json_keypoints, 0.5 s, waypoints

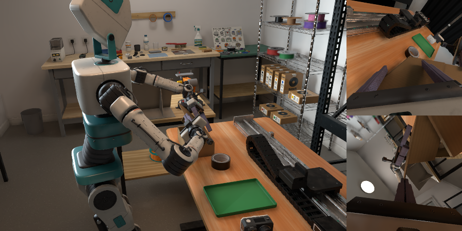R 445 13 235, 22 98 0, -70 16 -70, 2. L 584 71 125, 5 -80 -60, -65 -49 58, 122. Base. Camera -122 -1246 825, 33 86 -39, 93 -38 -3
{"right": {"points": [418.4, -104.4, 234.7, 452.3, 10.9, 242.3, 437.2, 14.3, 227.1]}, "left": {"points": [577.4, 166.1, 197.1, 537.7, 36.0, 166.2, 630.0, 105.4, 83.0]}, "base": [0.0, 0.0, 0.000]}

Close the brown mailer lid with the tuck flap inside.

{"right": {"points": [402.9, -101.4, 214.7, 433.8, 14.6, 223.7, 424.8, 16.7, 205.9]}, "left": {"points": [577.0, 165.8, 197.2, 537.7, 35.7, 165.9, 629.9, 105.5, 83.1]}}
